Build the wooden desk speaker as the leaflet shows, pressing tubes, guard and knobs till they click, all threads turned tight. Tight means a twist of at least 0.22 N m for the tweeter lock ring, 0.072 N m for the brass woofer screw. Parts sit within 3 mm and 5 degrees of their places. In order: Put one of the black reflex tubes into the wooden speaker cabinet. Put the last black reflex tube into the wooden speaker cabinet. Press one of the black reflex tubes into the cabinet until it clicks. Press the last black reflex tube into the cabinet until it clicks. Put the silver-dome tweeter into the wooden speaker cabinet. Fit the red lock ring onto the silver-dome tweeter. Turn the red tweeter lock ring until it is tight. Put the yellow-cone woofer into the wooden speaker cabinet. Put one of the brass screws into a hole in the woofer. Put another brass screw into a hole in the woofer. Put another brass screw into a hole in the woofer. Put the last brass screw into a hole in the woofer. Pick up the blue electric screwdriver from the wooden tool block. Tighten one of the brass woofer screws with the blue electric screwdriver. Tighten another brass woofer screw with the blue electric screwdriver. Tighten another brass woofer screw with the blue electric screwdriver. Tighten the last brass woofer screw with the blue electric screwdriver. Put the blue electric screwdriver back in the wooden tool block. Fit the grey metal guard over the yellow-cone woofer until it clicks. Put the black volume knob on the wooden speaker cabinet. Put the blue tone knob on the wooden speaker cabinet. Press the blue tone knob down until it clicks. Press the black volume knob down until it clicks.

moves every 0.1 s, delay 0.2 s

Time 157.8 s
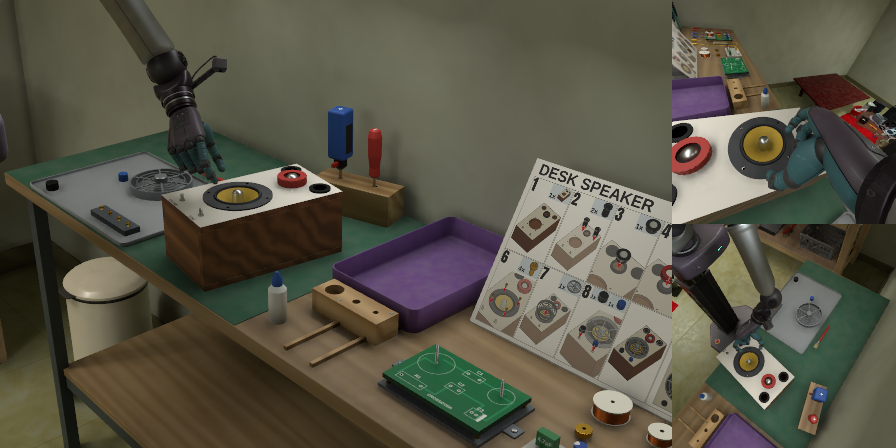C526 R443667648545589495501493400041t516507621i516581615m506543574r490540566l479539560e378548663

R459505523495479506500t501512494i501488499
R459505523495478506500t501510498i501489500
R459506523495478506500t501510500i501495500
R459506524496478507500i501497500e472496509
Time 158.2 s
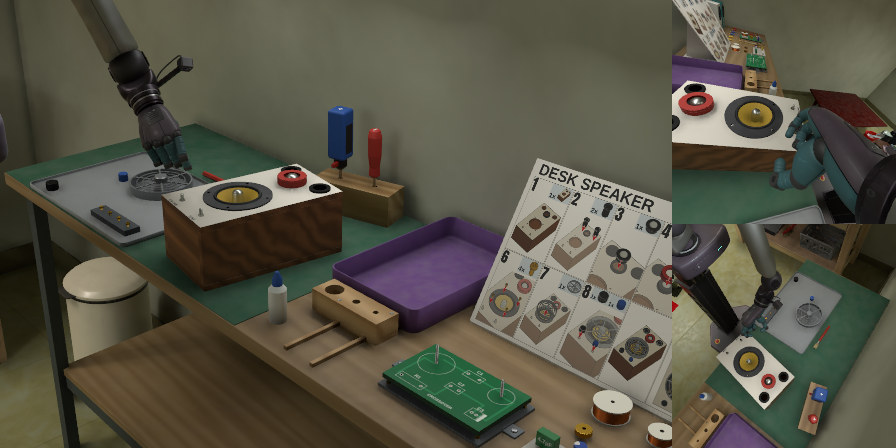C526 R428669657539592500528488405019t517521607i517568608m506543574r490540566l479539560e368545667

R459506524496479507500t500505500i500499500
R459505524495479506500t499495499i500498499
R459506523495479506500t500499498i501494498m500500498r500501498l500500499
R460507523495478506500t501500500i500499500m500500501r500501500l501500500
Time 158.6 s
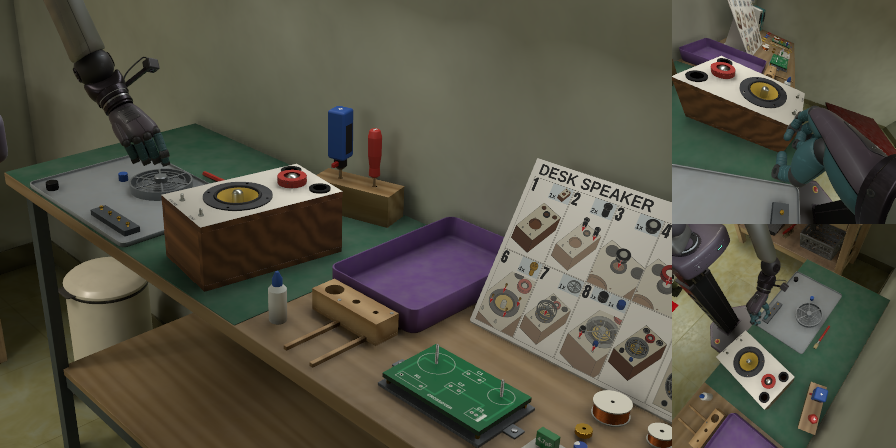C526 R413671666531595504553486416009t517530607i518564608m506543574r490540566l479539560e358543670

R460509523496478507500t501505499i500497499m500500499r500500499l500500499
R460511523496478506500t500503501i499503501m500500501r500500501l500500501
R461514523495479506500
R463518522495479506500e480511512
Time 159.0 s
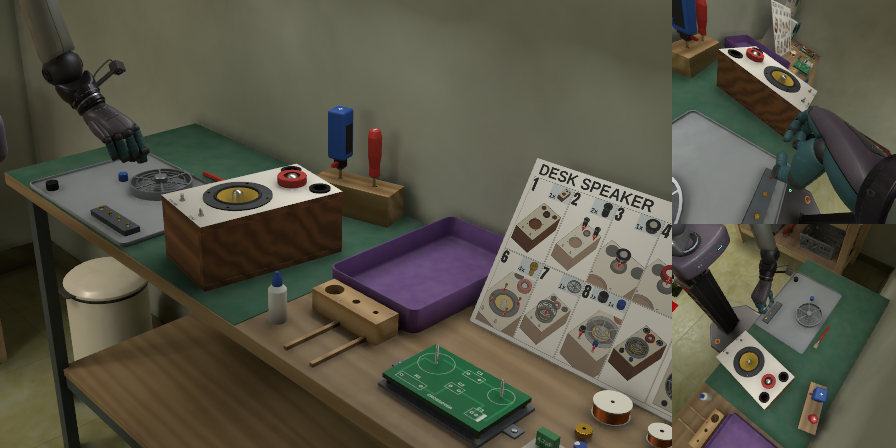C526 R399674674523597505574486434007t518530606i518561607m506543573r490540565l479539559e350543672

R465523521495479506500
R468528519496478507500
R472533517496478507500
R479536512496479506500
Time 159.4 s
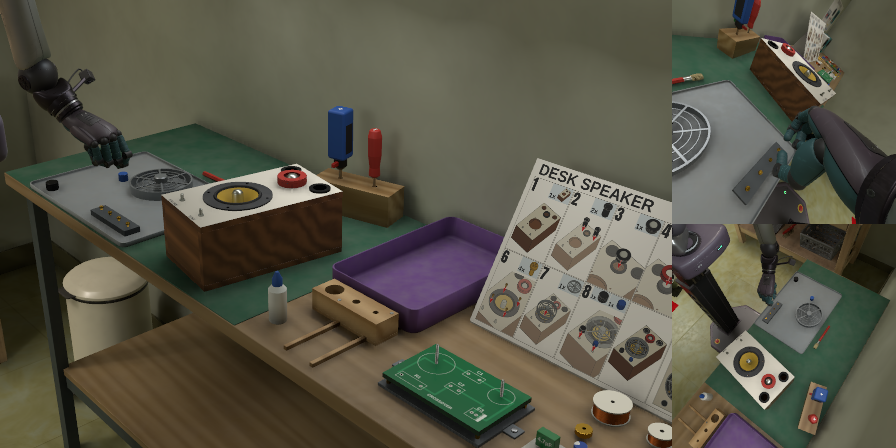C526 R385681683515599503589488456007t517531607i518563608m506543574r490540566l479539560e343546676

R485537508496481505500
R491532505497485504500
R496524502498489504500
R499514500499494502500
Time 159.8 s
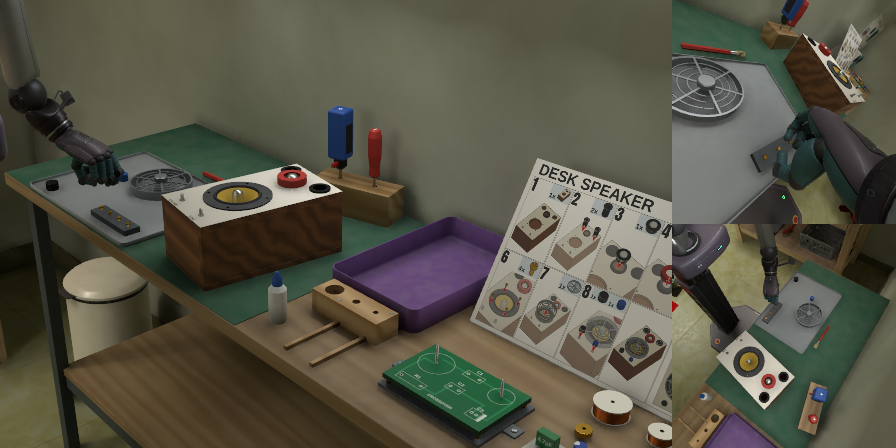C526 R377694687507600501598493480007t517531607i518563608m506543574r490540566l479539560e339555682

hold
R500501499500499500500
hold
R500499498
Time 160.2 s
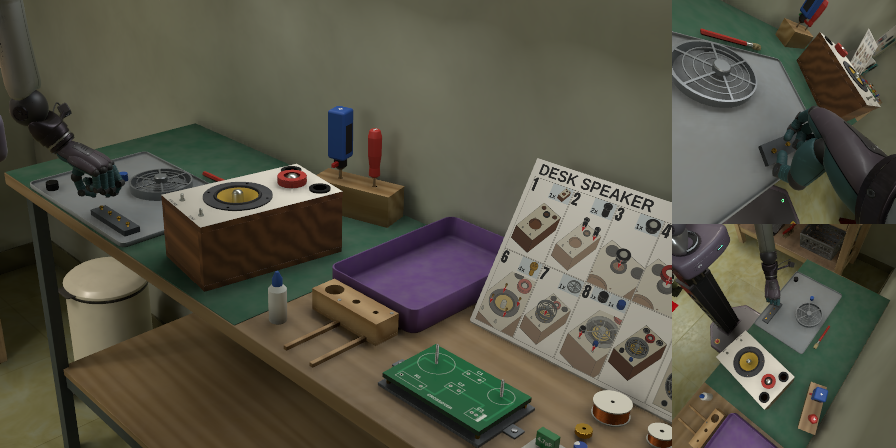C526 R377699688504600499599496488007t517531607i518563608m506543574r490540566l479539560e338561685

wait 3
R500507499e496508504
R500514500
R500517500
R500514499
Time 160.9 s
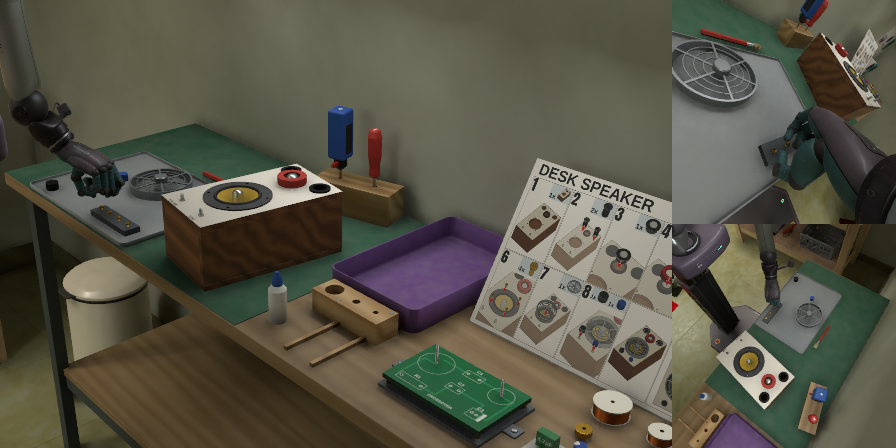C526 R377699687504600499599496488007t517531607i518563608m506543574r490540566l479539560e338561685

R500510499
R500509498
hold
hold
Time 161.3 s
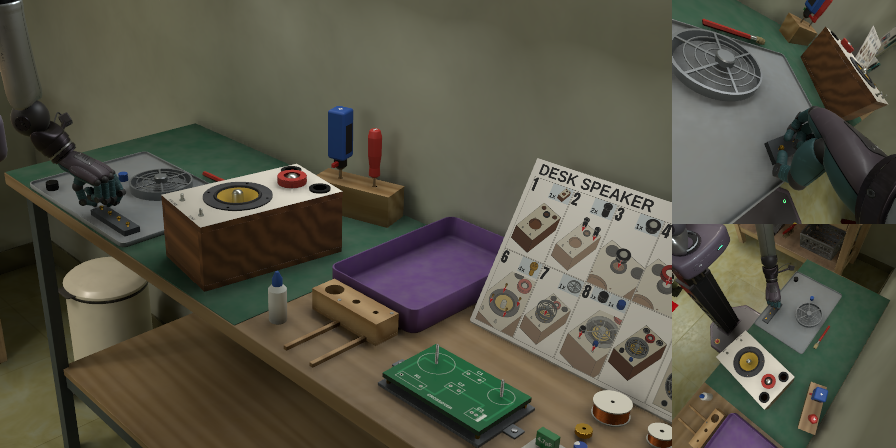C526 R377705688504600499599496488007t517531607i518563608m506543574r490540566l479539560e337567687

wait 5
Rt500505500i500495500
hold
hold
Ri500495500
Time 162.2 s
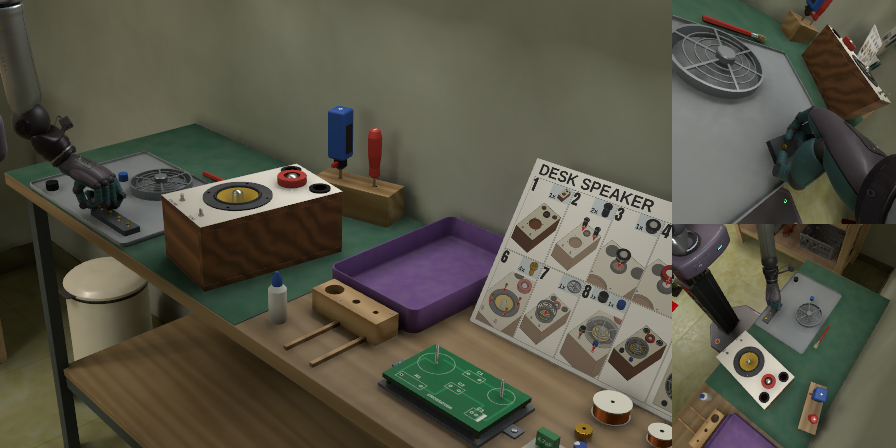C526 R377706688504600499599496488006t517532607i518563608m506543574r490540566l479539560e337568688

Ri500495500
Rt500497500i500499500
Rl500500499
Rm500500499r500500499
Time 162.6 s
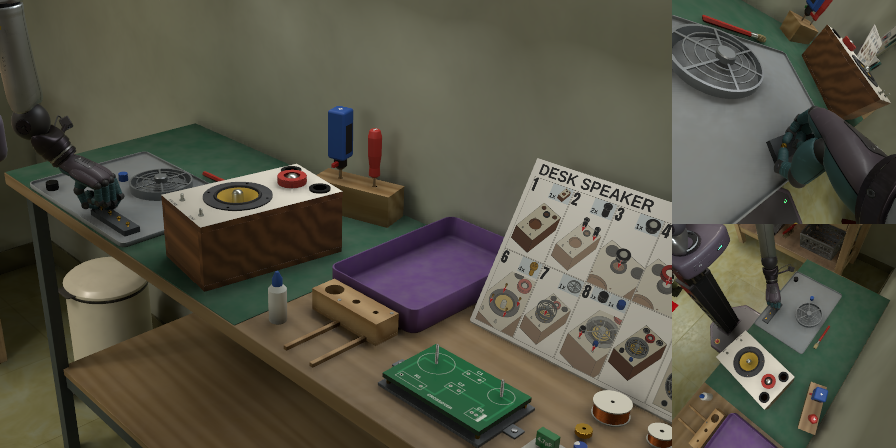C526 R377706688504600499599496488000t517536607i518557608m506543574r490540566l479539560e337568688

Rt500501499i500499499
Rr500500499l501500499
Rm500500499
Ri500499500
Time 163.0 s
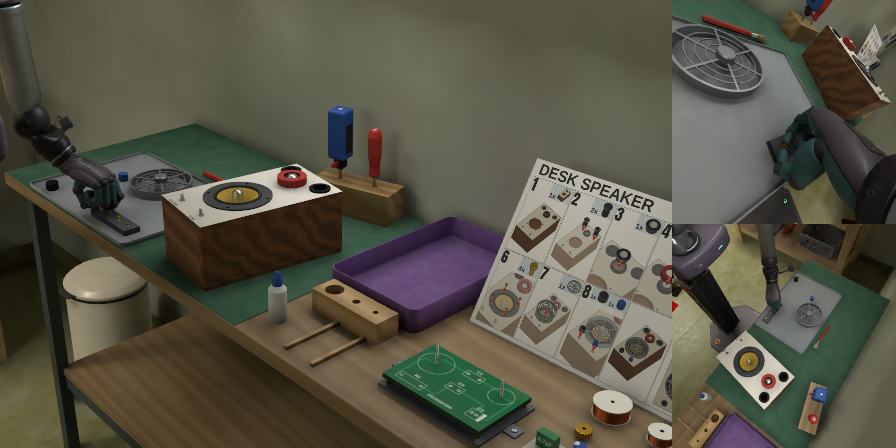C526 R377706688504600499599496488002t517533606i518557608m506543573r490540565l478539559e337568688

R500498499
R500494499
R500489498500501500500
R500484498500502500500
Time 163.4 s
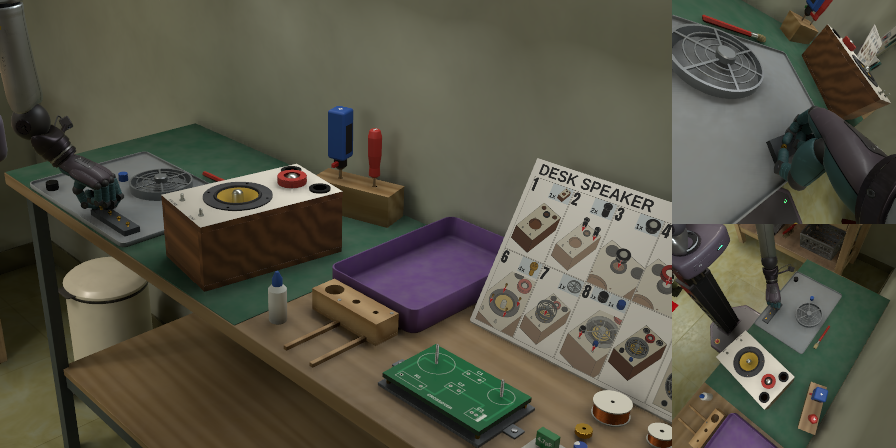C526 R377706688504600499599496488001t517534606i519556608m506543572r490540565l479539558e337568688

R505476495500506500500
R513464491500511500500
R525457486500515500500
R536457479500518500500
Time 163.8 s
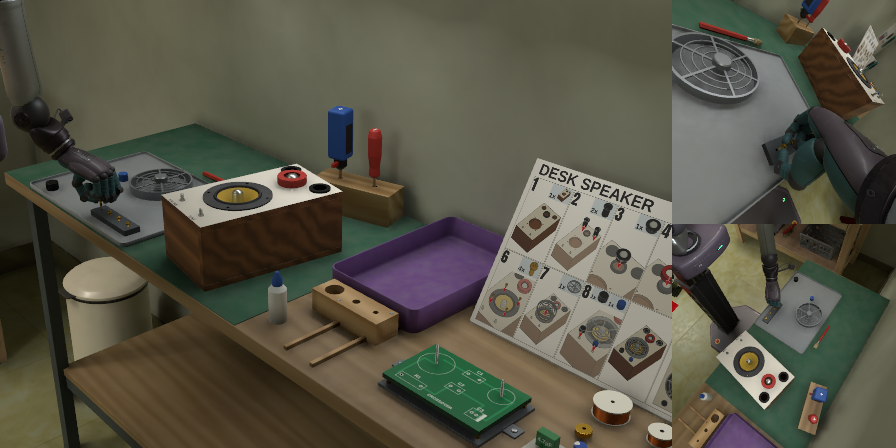C526 R377701687504600499599496486000t517534606i519556608m506543572r490540565l479539558e338563686

R545463474500519500500e533468474
R550469471500519500500
R553475470500519500500
R554479469500519500500
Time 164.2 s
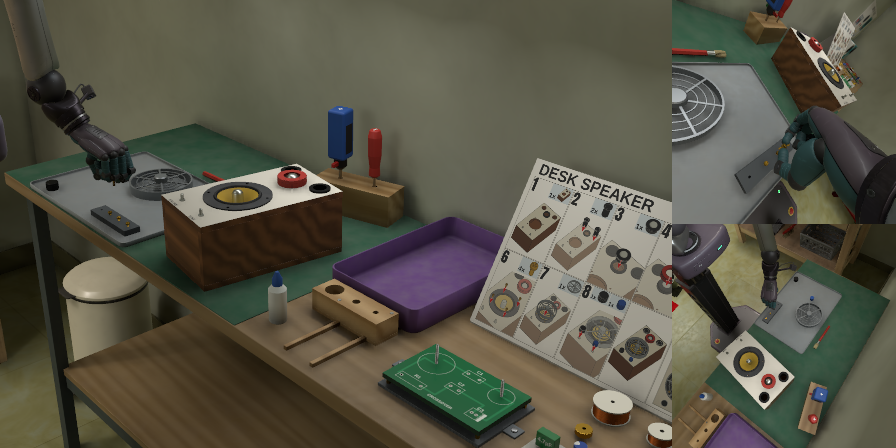C526 R388687682504600498594495466000t517534606i519556608m506543572r490540565l479539558e349550678

R555481468500519500500
R555482468500519500500
R555483468500519500500
R556483468500519500500e534496475
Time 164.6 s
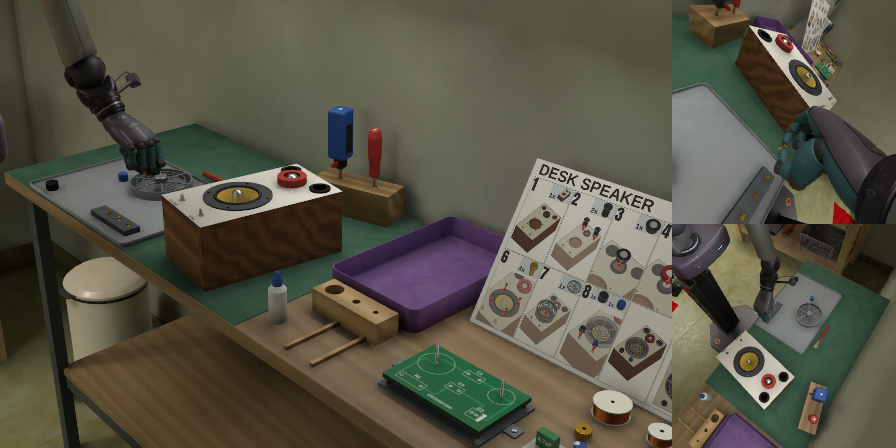C526 R407679671504600498584496445000t517534606i519556608m506543572r490540565l479539558e363544669

R556483468500519500500e532498475
R555482468500519500500e531500475
R555482468500519499500e531503475
R555483468500519499500e531505476
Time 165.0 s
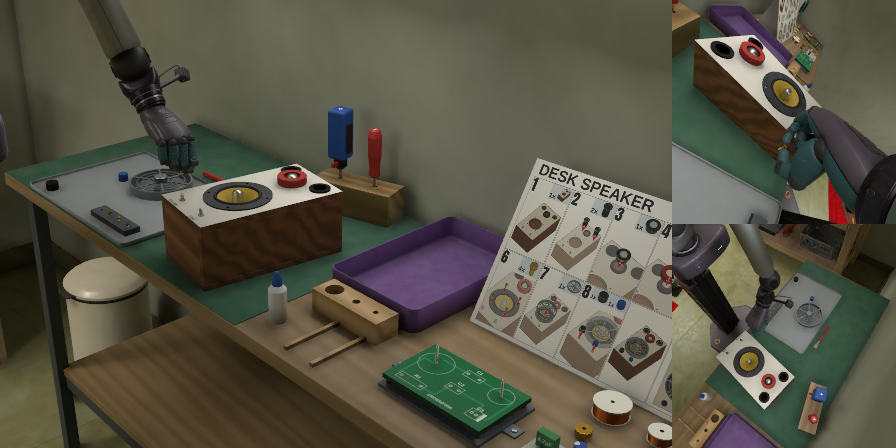C526 R427673661503600497569496427000t517534606i519556608m506543572r490540565l479539558e375542660

R555485468500519500500e531510477
R556487469500519500500e532514479
R554494470500519500500e532521482
R549504472500518499500e533529487
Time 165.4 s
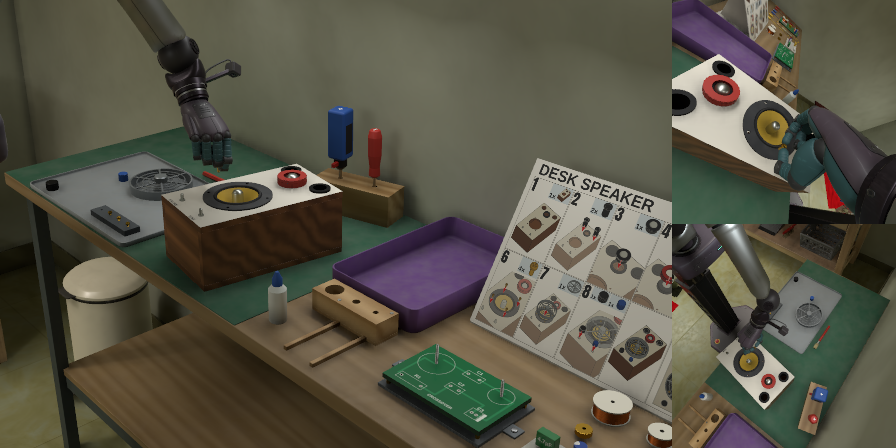C526 R447667650502600496550495413000t517534606i519556608m506543572r490540565l479539558e386543651

R538515478500515499500e529532492
R523521486500511499500e523530497
R510519493500506500500e514522501
hold
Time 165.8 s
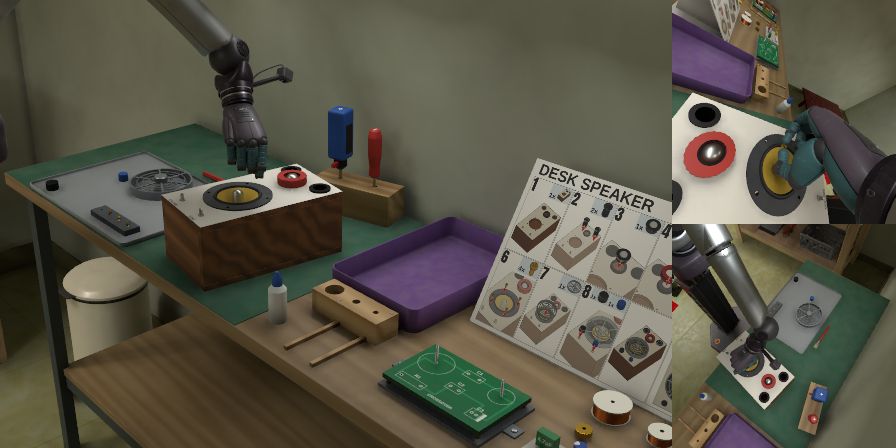C526 R465667640501600496529495405000t517534606i519556608m506543572r490540565l479539558e398552645

R500504499
hold
hold
hold
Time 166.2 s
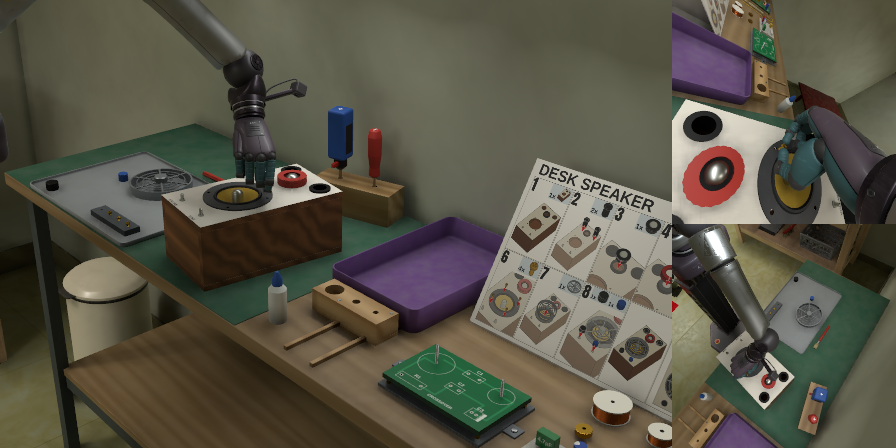C526 R468672638501600495524495403000t517534606i519556608m506543572r490540565l479539558e401557645

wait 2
R500501498
R501503497
R501505497
R501504498
hold
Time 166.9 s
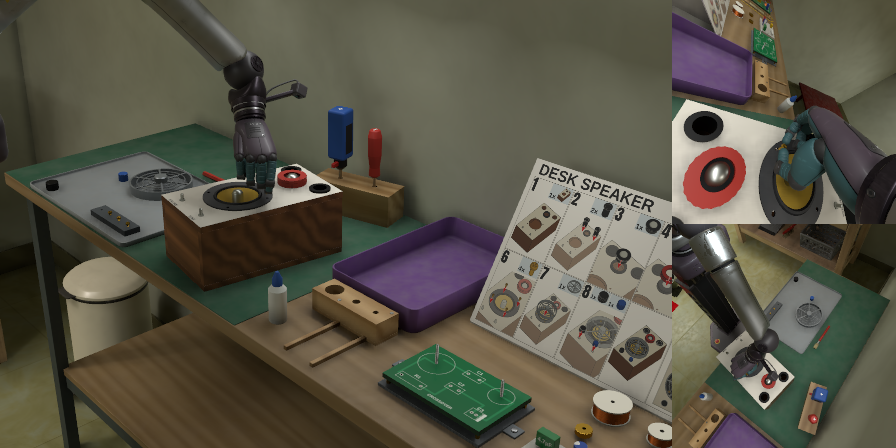C526 R468673638501600495524495403000t517534606i519556608m506543572r490540565l479539558e402558645

R499501499
hold
hold
hold
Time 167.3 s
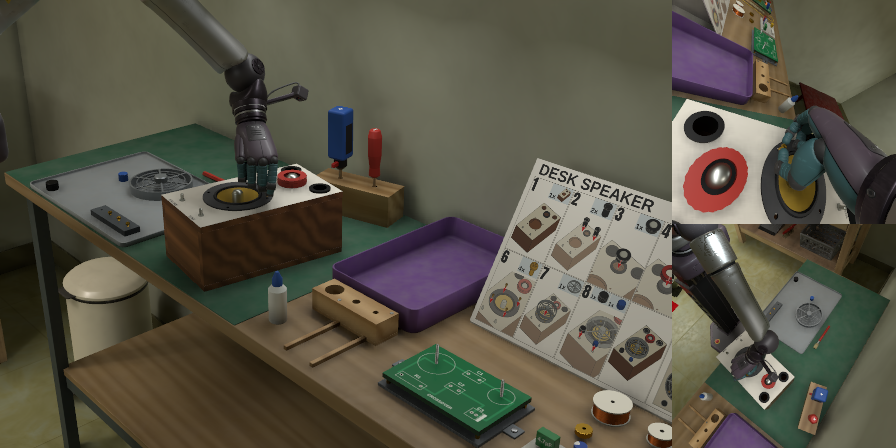C526 R468674638501600495524495403000t517534606i519556608m506543572r490540565l479539558e402559645

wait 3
R499500499
hold
hold
R499500499
R499501499
R499502499
R499502499
hold
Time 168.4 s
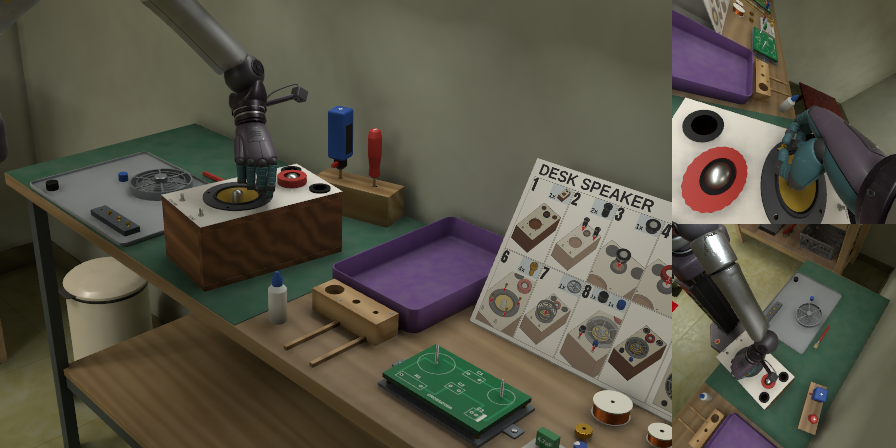C526 R468675638501600495524495403000t517534606i519556608m506543572r490540565l479539558e402559646

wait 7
R499499500
hold
hold
R499500499
R499501499
R499502499
R499503499
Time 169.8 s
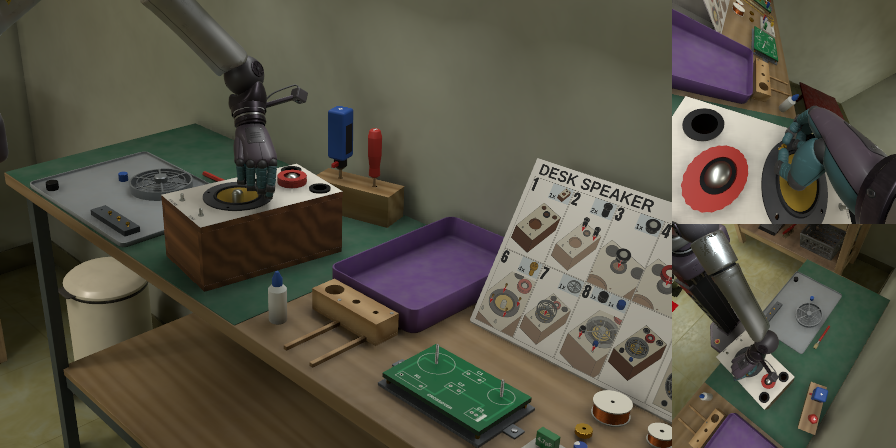C526 R468675638501600495524495403000t517534606i519556608m506543572r490540565l479539558e402559646

hold
hold
hold
hold
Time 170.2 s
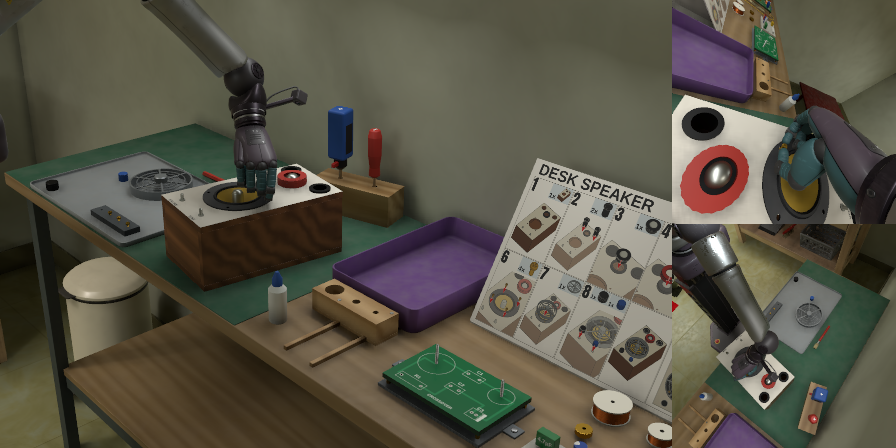C526 R468676638501600495524495403000t517534606i519556608m506543572r490540565l479539558e403560646

hold
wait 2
R499498500
R499496500
hold
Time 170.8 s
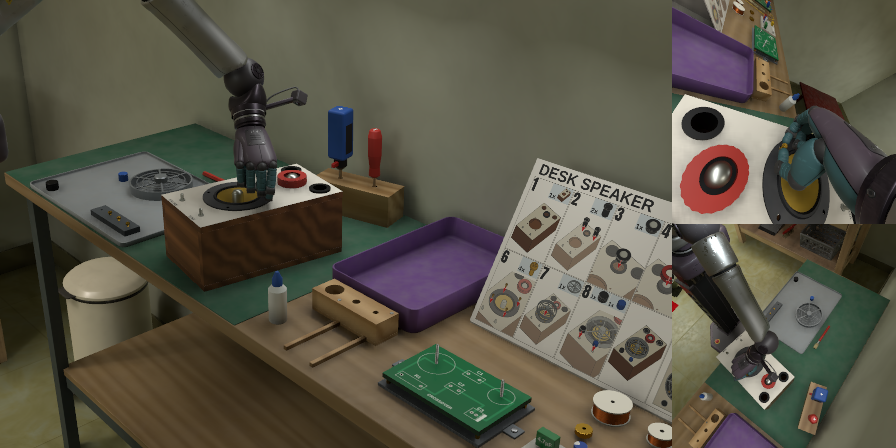C526 R468677638501600495524495403000t517534606i519556608m506543572r490540565l479539558e403560646

R499497499
hold
hold
hold
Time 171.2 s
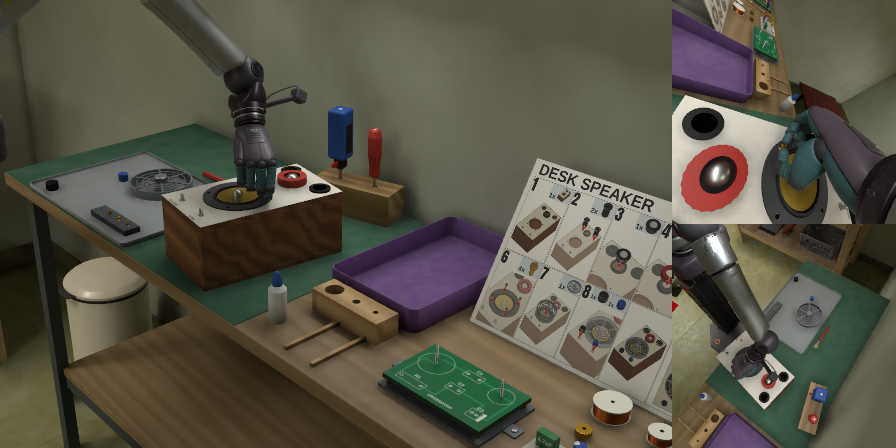C526 R468676638501600495524495403000t517534606i519556608m506543572r490540565l479539558e402559646

hold
hold
R500501499
R500502499
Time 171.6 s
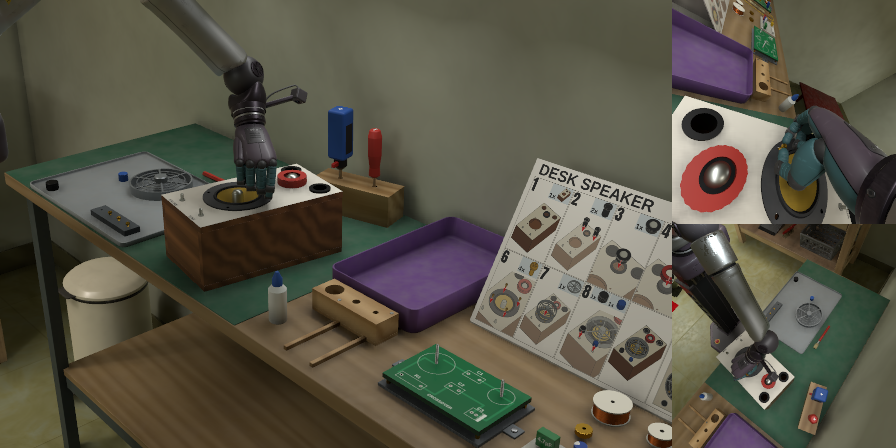C526 R468676638501600495524495403000t517534606i519556608m506543572r490540565l479539558e402559646

R499503499
R499502500
hold
hold
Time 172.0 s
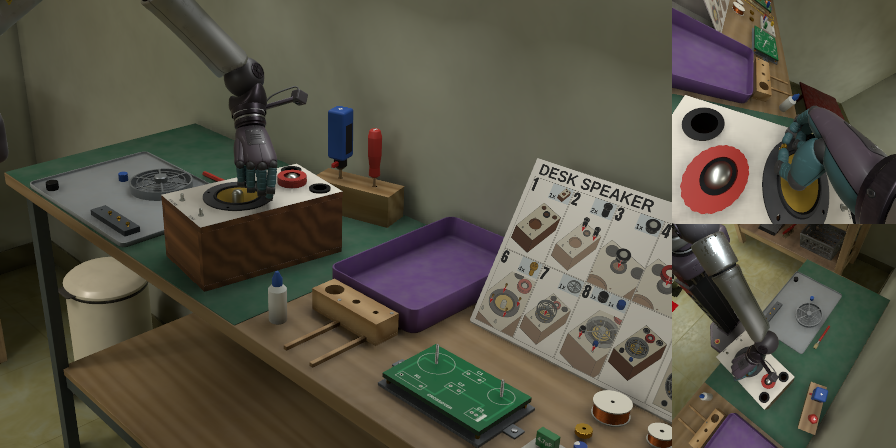C526 R468676638501600495524495403000t517534606i519556608m506543572r490540565l479539558e403560646

hold
hold
hold
hold
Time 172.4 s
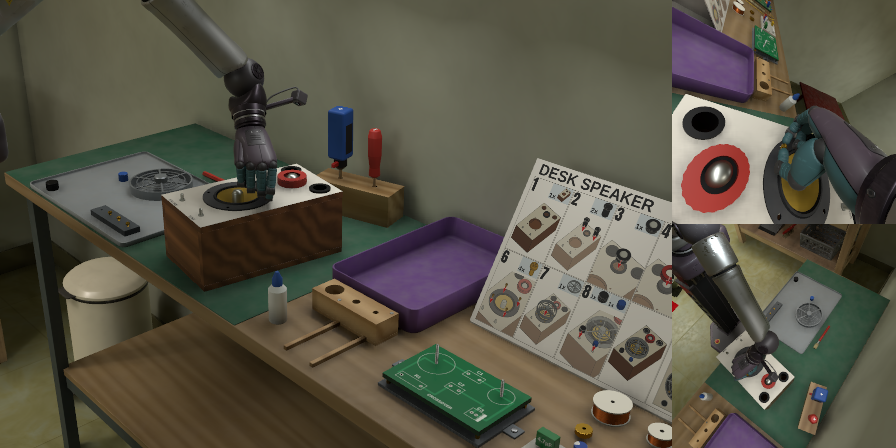C526 R468677638501600495524495403000t517534606i519556608m506543572r490540565l479539558e403560646

hold
hold
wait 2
R499500499
R499501499
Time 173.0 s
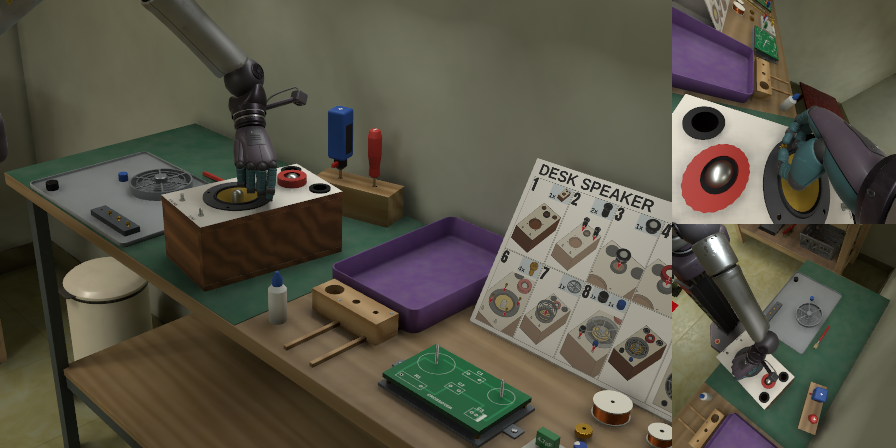C526 R468677638501600495524495403000t517534606i519556608m506543572r490540565l479539558e403560646

hold
R499501499
hold
hold
hold
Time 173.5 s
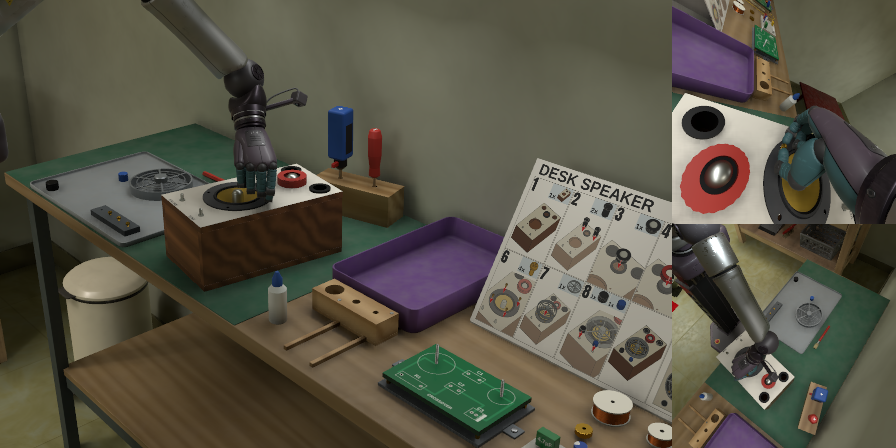C526 R468677638501600495524495403000t517534606i519556608m506543572r490540565l479539558e403560646

hold
hold
R499501499
hold
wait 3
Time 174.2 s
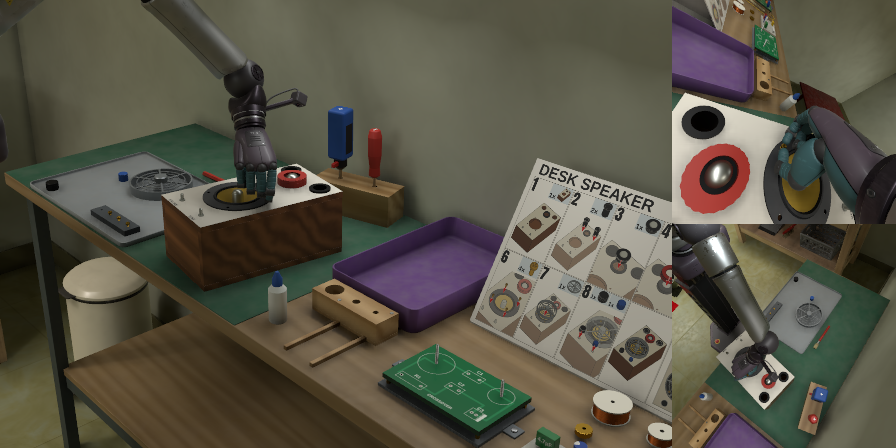C526 R468677638501600495524495403000t517534606i519556607m506543572r490540565l479539558e403560646

Rt500498500i500502500
Rt500495501i499505500
Rt500495502
R499500500t500496501
hold
Rt500497500
R498495500t500497501
